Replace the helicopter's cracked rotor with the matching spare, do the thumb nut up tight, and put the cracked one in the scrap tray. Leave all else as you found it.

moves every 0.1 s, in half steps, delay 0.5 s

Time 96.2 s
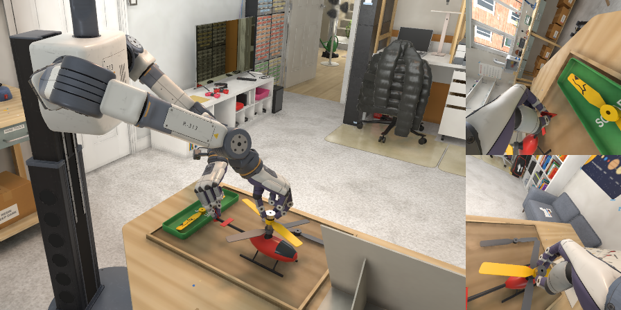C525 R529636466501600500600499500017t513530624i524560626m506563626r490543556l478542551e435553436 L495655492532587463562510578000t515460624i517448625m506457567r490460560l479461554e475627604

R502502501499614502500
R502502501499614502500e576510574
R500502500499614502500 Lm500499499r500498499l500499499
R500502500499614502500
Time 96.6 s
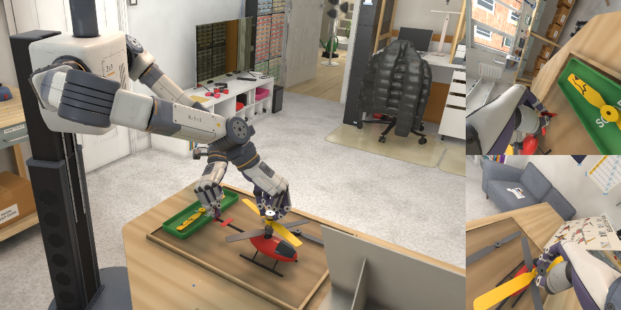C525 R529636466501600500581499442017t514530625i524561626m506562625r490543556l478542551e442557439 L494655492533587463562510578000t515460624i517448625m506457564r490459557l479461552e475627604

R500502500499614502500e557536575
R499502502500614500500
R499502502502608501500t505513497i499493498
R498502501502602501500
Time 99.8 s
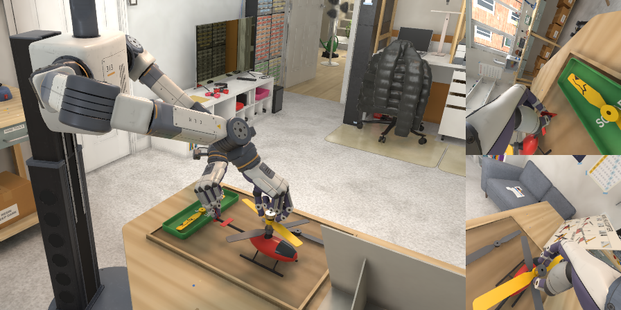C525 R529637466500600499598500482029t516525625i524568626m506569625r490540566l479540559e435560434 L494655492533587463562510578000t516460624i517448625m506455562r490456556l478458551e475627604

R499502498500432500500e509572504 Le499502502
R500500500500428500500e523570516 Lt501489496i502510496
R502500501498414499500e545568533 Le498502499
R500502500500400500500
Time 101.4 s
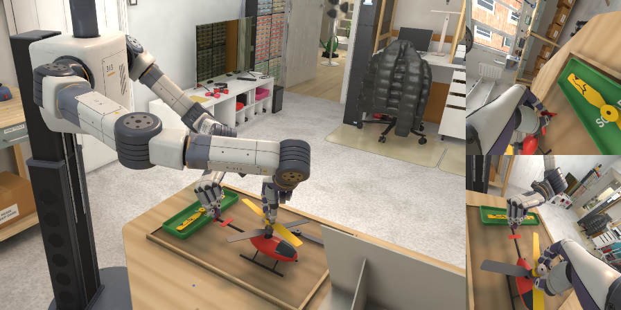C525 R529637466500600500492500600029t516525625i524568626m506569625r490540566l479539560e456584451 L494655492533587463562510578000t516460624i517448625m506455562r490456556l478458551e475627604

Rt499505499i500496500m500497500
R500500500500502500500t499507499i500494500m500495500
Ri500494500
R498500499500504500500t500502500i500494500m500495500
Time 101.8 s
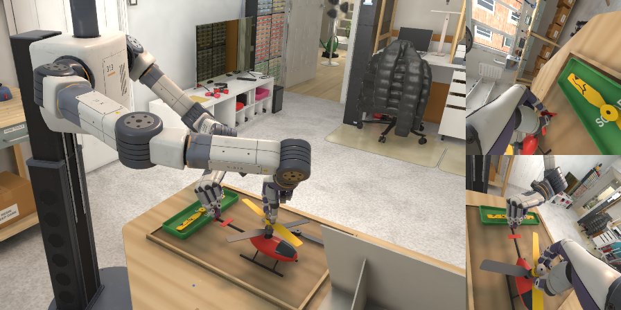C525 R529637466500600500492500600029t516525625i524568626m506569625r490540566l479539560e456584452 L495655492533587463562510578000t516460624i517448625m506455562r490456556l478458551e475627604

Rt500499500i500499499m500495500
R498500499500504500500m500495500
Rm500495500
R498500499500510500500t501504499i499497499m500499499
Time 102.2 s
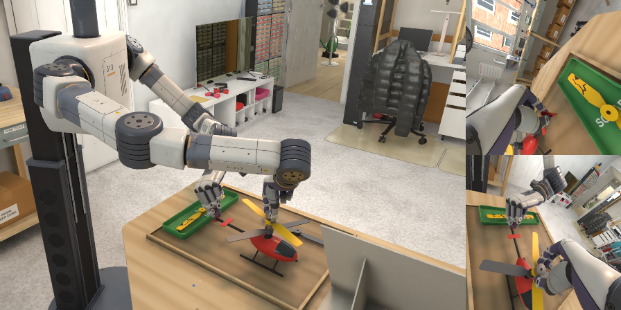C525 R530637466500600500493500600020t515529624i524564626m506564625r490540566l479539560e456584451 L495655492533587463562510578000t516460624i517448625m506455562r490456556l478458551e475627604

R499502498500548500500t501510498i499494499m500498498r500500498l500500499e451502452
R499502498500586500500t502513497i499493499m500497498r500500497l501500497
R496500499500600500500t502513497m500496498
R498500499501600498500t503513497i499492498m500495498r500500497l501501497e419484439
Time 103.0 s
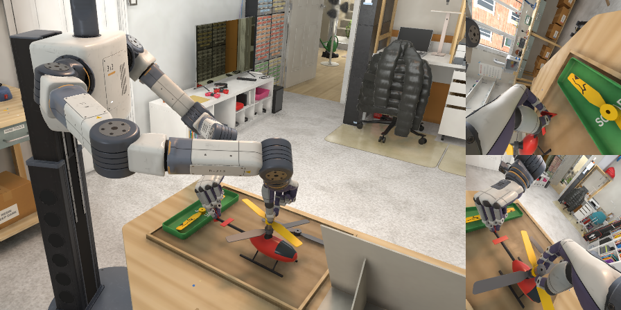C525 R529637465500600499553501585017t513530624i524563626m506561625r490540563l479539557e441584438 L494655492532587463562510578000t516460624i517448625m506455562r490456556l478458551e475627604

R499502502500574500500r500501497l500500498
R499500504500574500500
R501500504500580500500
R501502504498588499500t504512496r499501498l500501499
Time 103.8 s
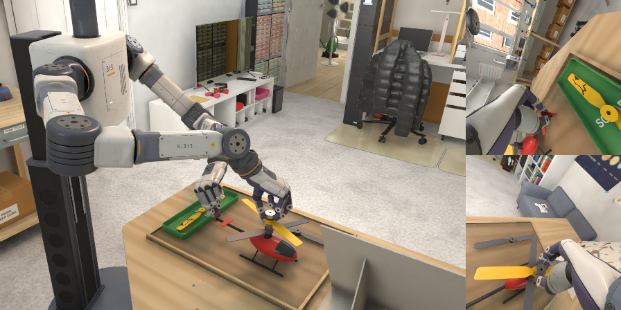C525 R529637466500600500599500490017t513530624i524563626m506560625r491541558l479540552e430578431 L494655492532587463562510578000t516460624i517448625m506455562r490456556l478458551e475627604

R502500501498616501500
R502502501499616502500e576514580
R502502501499614502500e570492580
R502502501498616501500e568466586
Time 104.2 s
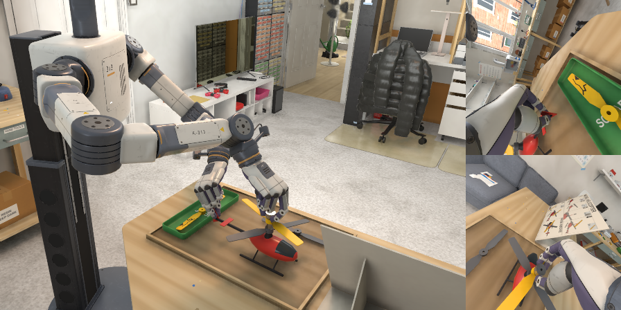C525 R529637466501600500564500423017t514529624i524562625m506560624r490542556l478541552e443580439 L494655492533587463562510578000t516460624i517448625m506455562r490456556l478458551e475627604

R504502501498616501500e561454590
R504500501498606499500e554470586
R502500499500598500500e544492584
R503500497500572500500
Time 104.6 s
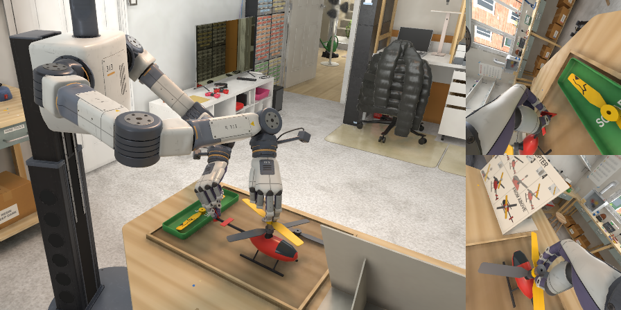C525 R528637466500600500473500404017t514529624i524562625m506560624r490543556l478542551e459582454 L494655492533587463562510578000t515460624i517448625m506455562r490456556l478458551e475627604

R502500499500536500500 Lt502489496
Re507496514
hold
hold
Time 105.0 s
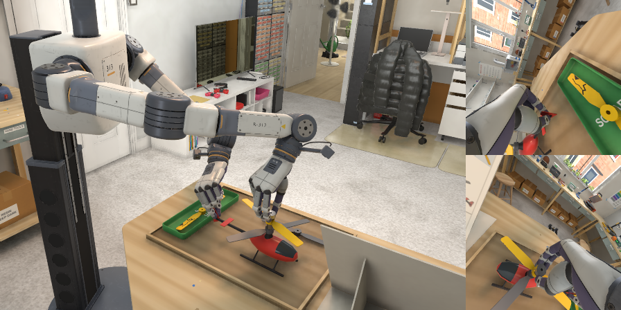C525 R529637466500600500414500448017t514529624i524562625m506560625r490543556l478542551e470576472 L495654492533587463561510578000t515460624i517448625m506455562r490456556l478458551e475627604

Rt506513497i498491498
Rt503506499i499496499m500498500
R501500496500498500500t499500500i500499500m500499500
R501500496500492500500t499498500i500502500m500502500
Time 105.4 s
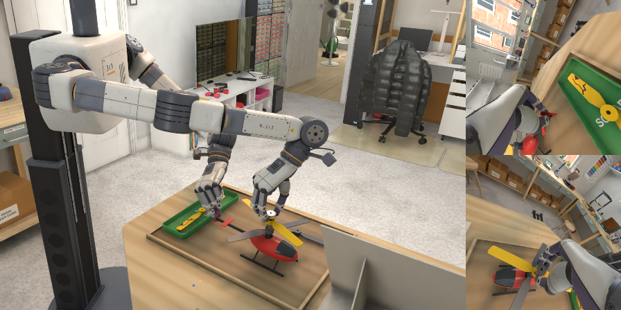C525 R529637466500600500410499456017t514530624i524562626m506560625r490543556l478542551e472576477 L495655492533587463562510578000t515460624i517448625m506455562r490456556l478458551e475627604

R501500498500486500500t500496500i500504500m500504500
R502500499498464499500t501495500i500507500m500508500r500499502l500499501
R502500499500428500500i500505500m500508500r500496504l501497503
R500498500500402500500t501499500m500505500r500499505l500499504
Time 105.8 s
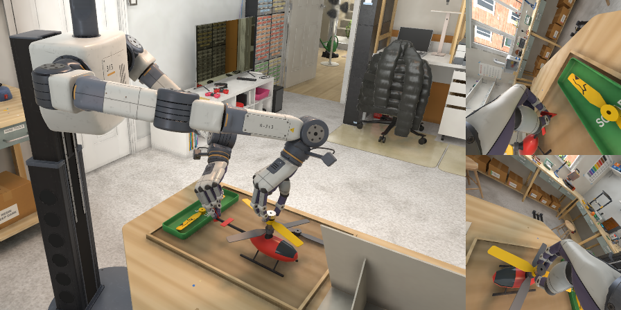C525 R529637466499600500411499455019t513528624i524563626m506561625r490543556l478542551e472575477 L495655492533587463562510578000t515460624i517448626m506455562r490456556l478458551e475627604

R498498499500392500500m500501500r500499503l500499503e459456427
R498500499500390500500i500499499r500500506l501500506
R500500500499386502500e445464428
R499500502501386502500r500499505
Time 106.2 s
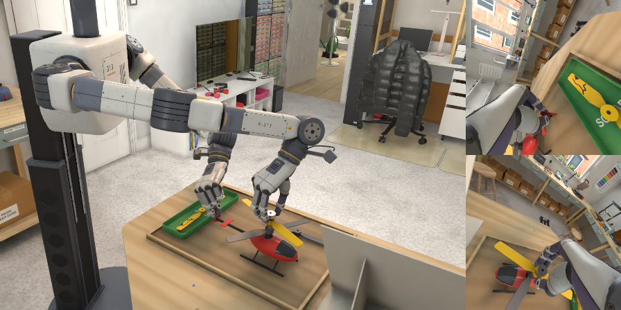C525 R529637466500600499435499424031t514524624i524569626m506569625r490541558l478540553e469572470 L495655492532587463562510578000t515460624i517448626m506455562r490456556l478458551e475627604

R499500502502384501500r500500502e429478425
R498500499502386501500
R498500499500386500500e422498434
R500500500500392500500
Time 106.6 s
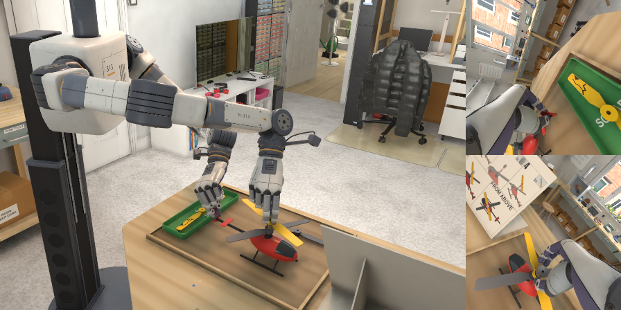C525 R529637465500600499502499400030t514524624i524569625m506569625r490540564l479539558e459564454 L495655492532587463562510578000t516460624i517448626m506455562r490456556l478458551e475627604

R502500501502406499500e442502460
R502500499502420499500e462490478
R501500498502428501500
R501498498502432501500
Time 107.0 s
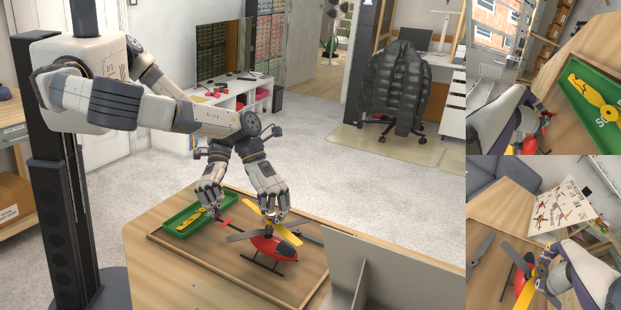C525 R529637466500600499583500445029t514524624i524568625m506569625r490540566l479540559e443561439 L494655492532587463562510578000t516460624i517448626m506455562r490456556l478458551e475627604

R503500497500438500500 Lt503489496
R502500499501440498500
R502500501500438500500e496554493
R501500498500434500500e503574497 Le499500502
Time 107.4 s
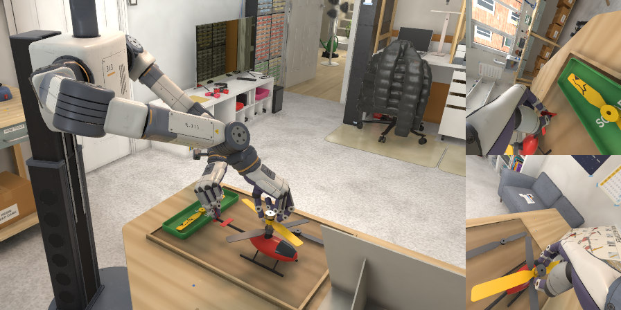C525 R529637466500600499600500496029t514524624i524568625m506569625r490540566l479540559e434560434 L494655492533587463562510578000t516460624i517448626m506455562r490456556l478458551e475627604

R499502498500432500500e513574507 Le501500498
R500500500500426500500e530568520
R500500500500410500500
R502502501500398500500
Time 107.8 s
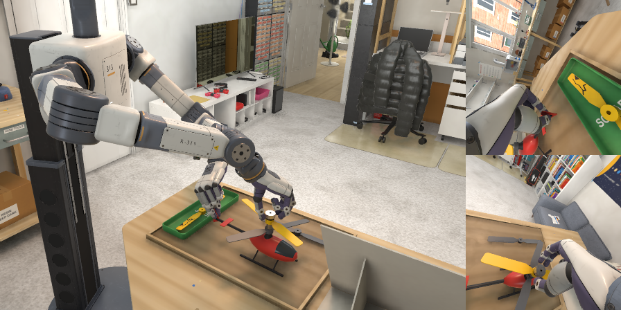C525 R530636466500600500591500541029t514524624i524568625m506569625r490540566l479540559e432567432 L495655492533587463562510578000t516460624i517448626m506455562r490456556l478458551e475627604

R504500501500392500500
R501498502500398500500
R499496502500434500500
R500496500498474499500
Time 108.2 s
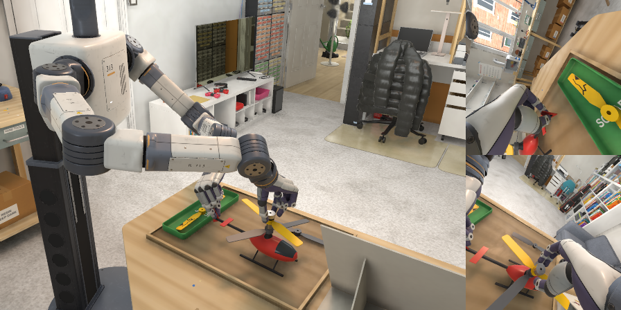C525 R529637465500600500546500589029t514524624i524568625m506569625r490540566l479540559e439581436 L494655492533587463562510578000t516460624i517448625m506455562r490456556l478458551e475627604

hold
hold
hold
hold
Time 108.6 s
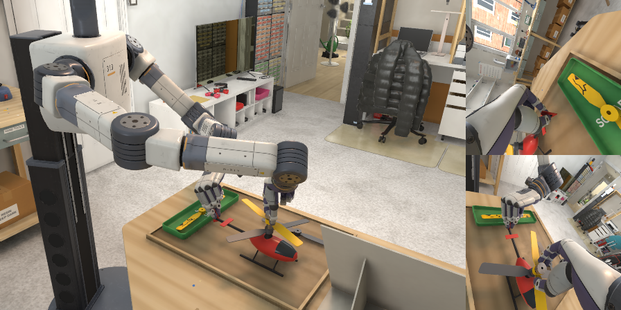C525 R530637466500600501489499599030t514524624i524569625m506569625r490540566l479540559e457583452 L495655492532587463562510578000t516460624i517448626m506455562r490456556l478458551e475627604

R499500502500502500500t501505500i500496500m500495500
R499500502500504500500
Rt500505500i500496500m500495500
R498500499498502499500t500505500i500501500m500495500
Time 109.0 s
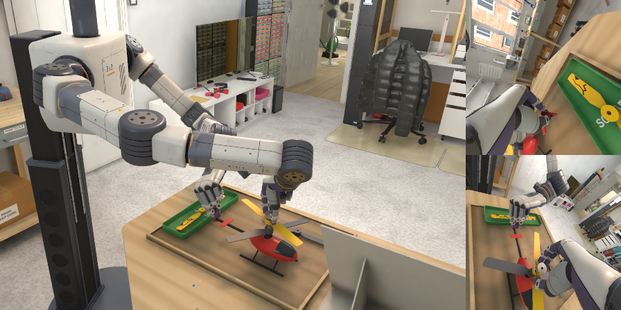C525 R529637465500600501488499599030t514524624i524569625m506569625r490540566l479540559e457582453 L495655492533587463562510578000t516460624i517448626m506455562r490456556l478458551e475627604

R498500499498504499500t500504500m500495500
R498500499500504500500t500501500i499499500m500499500
Rt501505498i499496499m500497498r500500499l500500499
R498502501500510500500t501510497i499494499m500496497r500500497l500500497
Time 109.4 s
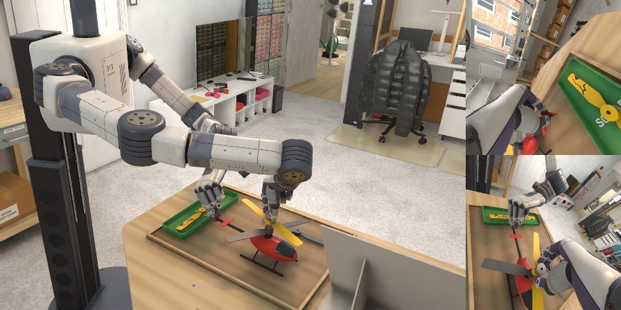C525 R529636466500600500490500599021t515529624i524566625m506564625r490540566l479540559e457583452 L495655492533587463562510578000t516460624i517448625m506455562r490456556l478458551e475627604

R499502502500548500500t501511497m500495498
R500500500500588500500t502512496i500495499m500495498r500500497e415504422
R498498499500602500500t502512496r500500497l501501498 Lt501489496
R498500501501600498500t502513496i499494498m500495498l501501498e419478438
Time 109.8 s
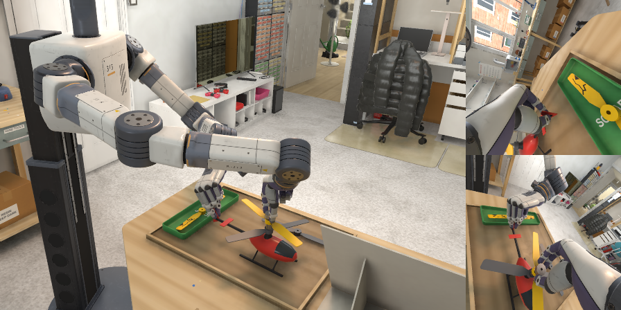C525 R529636466500600500493500600019t515530624i523565625m506563625r490540565l479540559e456583451 L494655492532587463562510578000t516460624i517448625m506455562r490456556l478458551e475627604

R501500502501594498500t502512497i499494499r500500497l501501498
R501498502502582499500t503512497r500500497l500500498
R499500502502574499500
R499500502501572498500r500501497l500500498e482474489
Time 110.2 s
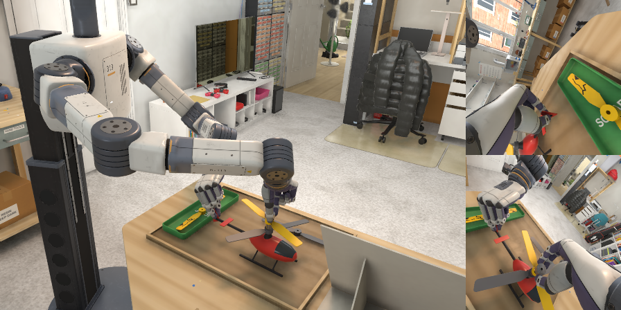C525 R529637465499600499543501590017t514531624i524564625m506562625r490540562l479540556e442583438 L494655492532587463562510578000t516460624i517448625m506455562r490456556l478458551e475627604

R501500502501570498500e491470494
R501500502501570498500
R501500502500572500500r499501499l500501499
R501500502499580502500
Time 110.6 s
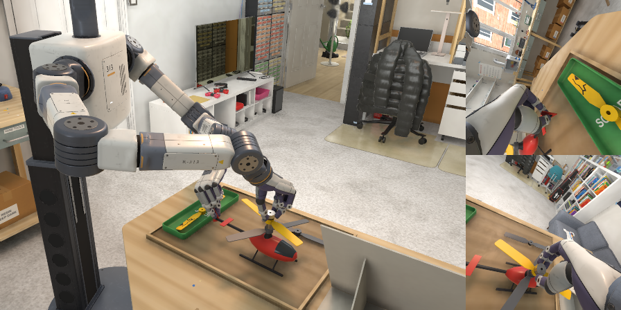C525 R529637465500600500588501547017t514531624i524564625m507562625r490540559l479540553e431578431 L494655492532587463562510578000t516460624i517448625m506455562r490456556l478458551e475627604

R502502501498588501500e545494526
R502502501498598499500t503512497r500502499
R504500501498608499500
R504502499498614501500e581504561
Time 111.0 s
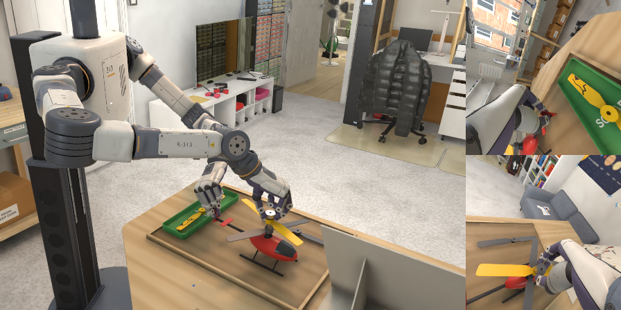C525 R529637466501600500600499496017t515531624i524564626m507562625r490541557l479541552e430574431 L494655492533587463562510578000t516460624i517448626m506455562r490456556l478458551e475628604

R504500499498616501500
R504500499498618501500
R504502499499616502500e572520581
R502502501499616502500e565502583
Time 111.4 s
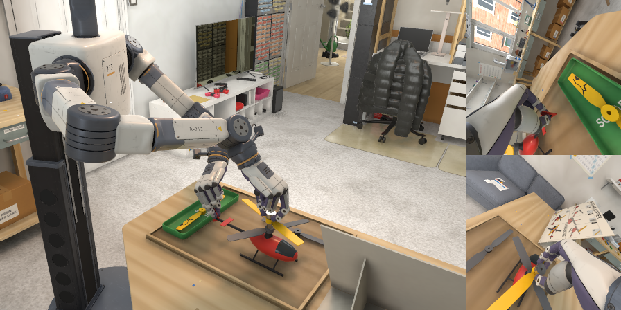C525 R529637466501600500565500424017t514530624i524564625m507561625r490543556l478542551e441574437 L494655492533587463562510578000t516460624i517448626m506455562r490456556l478458551e475627604

R500502500499618502500t505513496m499496499e565478591 Le502502501
R502500501499612502500e553484588
R504498499499602502500
R501502498499590502500e535514581
